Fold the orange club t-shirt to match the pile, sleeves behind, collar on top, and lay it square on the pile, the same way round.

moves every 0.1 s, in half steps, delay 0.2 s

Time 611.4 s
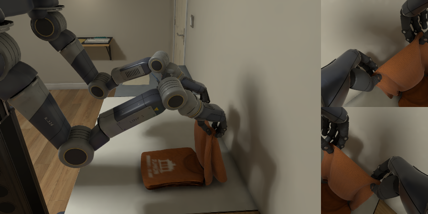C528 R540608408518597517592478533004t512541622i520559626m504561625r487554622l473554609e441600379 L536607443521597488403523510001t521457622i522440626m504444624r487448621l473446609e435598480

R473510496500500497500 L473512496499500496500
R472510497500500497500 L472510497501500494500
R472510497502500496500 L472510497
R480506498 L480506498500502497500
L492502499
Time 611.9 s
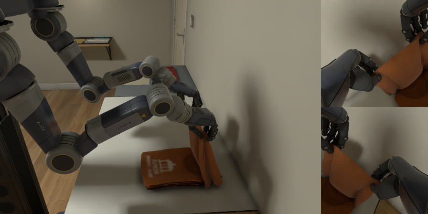C528 R533611407521596517591474533004t512541622i520559626m504561625r487554622l473554609e433604377 L529610442525596489404526510000t521457622i522439626m504444624r487448621l473446609e427602480

L497500500500500500500
hold
R497498500499500498500
hold
hold
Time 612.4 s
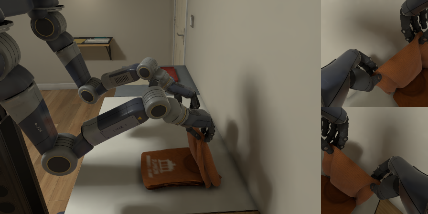C528 R532611407522596518591473533004t512541622i520559626m504561625r487554622l473554609e430605376 L527611442526596489404527510000t521457622i522439626m504444624r487448621l473446609e424603480

L496498498
hold
L497498500
hold
hold
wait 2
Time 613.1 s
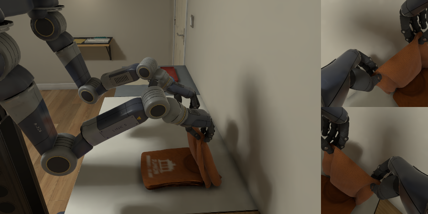C528 R531611407522596517590473533004t512541622i520559626m504561625r487554622l473554609e429605376 L527611442526596489404527510000t521457622i522439626m504444624r487448621l473446609e424603480

hold
R489502499 L489502499500500497500
R479506499500500497500 L479504499
R472506497 L473506499502500496500
R472506497502500496500 L473506499502500496500
R473508496502500496500 L473508496500500497500
R475508498499500496500 L475508498499500496500
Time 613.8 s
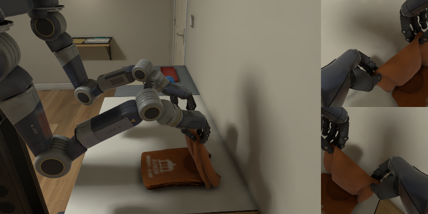C528 R527612407524596517590471533004t512541622i520559626m504561626r487554622l473554609e426607376 L523612442528595489405529511000t521457622i522439626m504444624r487448621l473446609e420605480

R475508498499500496500 L475508498
R473510499500498497500 L473510499502500496500
R473508496502498496500 L473510496502500496500
R473510496502500496500i499481492 L473510496500500497500
R475510498 L475510498499500496500
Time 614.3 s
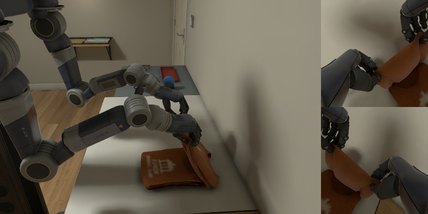C528 R521615406527595518589468534004t512541622i520559626m504561626r487554622l473554609e417609374 L517615441531594490406532511000t521457622i522439626m504444624r487448621l473446609e412607479

R475512498500500497500 L475512498501500494500
R475512498501500494500 L475514498
R473514499 L473514496500500497500
R475516498500500497500 L475514498500500497500
R475516498499500496500 L475516498502500496500
